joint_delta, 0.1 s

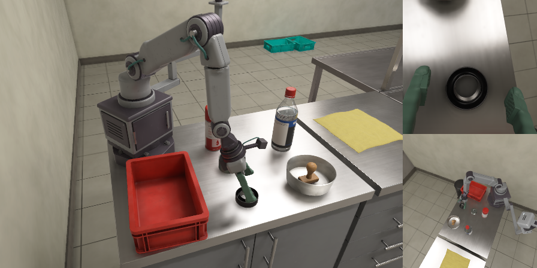R joints 3 56 118 134 20 10, 439 30 882, 35 23 -91, 56 -83 1, 100. Camera 729 -548 1488, -53 64 -56, 78 63 -1

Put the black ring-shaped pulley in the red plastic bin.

R510504507511504480500
